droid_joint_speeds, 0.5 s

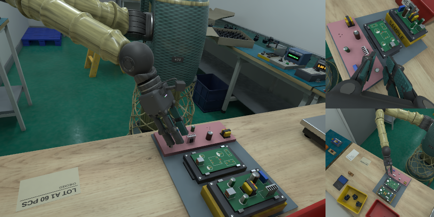R joints 120 51 58 116 103 39 1, 730 -110 72, 31 50 -81, 85 -53 0, 29. Torso joints 515. Camera 1141 -246 441, -81 17 -56, 14 98 11

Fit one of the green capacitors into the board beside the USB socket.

[-0.03, 0.00, -0.02, 0.01, -0.04, -0.04, 0.02, 0.74, 0.000]
